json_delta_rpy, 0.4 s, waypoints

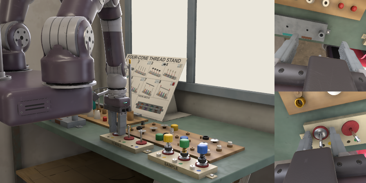R 374 40 33, -1 0 -100, 0 -100 0, 42. L 396 311 190, 0 0 -100, 0 -100 0, 94. Base. Camera -360 -944 385, 63 75 -17, 76 -65 -1

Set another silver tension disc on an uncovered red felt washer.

{"right": {"position": {"x": 0.1, "y": -0.3, "z": 9.9}, "rotation": {"roll": 0.3, "pitch": -0.3, "yaw": -0.2}}, "left": {"position": {"x": -0.1, "y": -0.2, "z": 0.0}, "rotation": {"roll": 0.1, "pitch": 0.0, "yaw": 0.0}}, "base": {"forward": -0.2, "left": 0.1, "turn_left": 0.0}}
